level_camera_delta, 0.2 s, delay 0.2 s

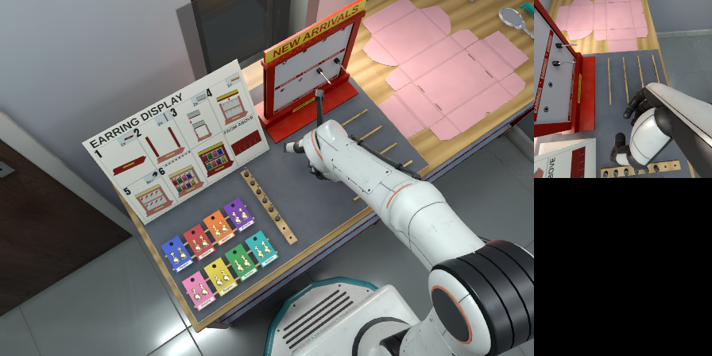R 94 964 452, -55 78 30, 83 54 13, 22, tips 24 36 154, 24 97 156, 9 62 106, -14 58 94, -30 55 84. Base. Camera 1096, 0 93 36, 100 0 0

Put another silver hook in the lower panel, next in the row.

R473512424493473462499t500501500i500500500m500500500r500500499l500500500 B500500500
